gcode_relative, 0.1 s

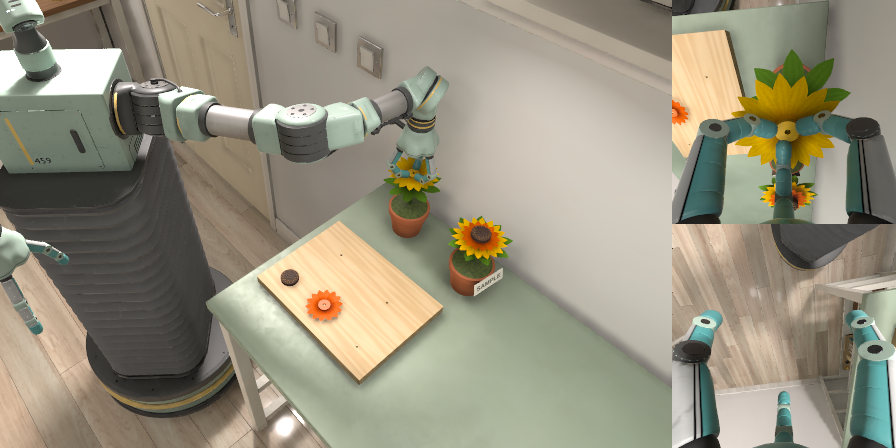R 450 44 302, 0 0 -100, 0 100 0, 142, tips 0 -82 147, 71 41 147, -71 41 147. L 84 778 207, 0 0 -100, -91 42 0, 20, tips 0 23 133, 14 -9 133, -13 -8 133. Base. Camera 986 568 1066, -66 2 -75, 3 100 0

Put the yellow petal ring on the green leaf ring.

T2 G91 G1 X-1.8 Y-0.2 Z-2.7 A0.0 B0.0 C0.0 S5.5
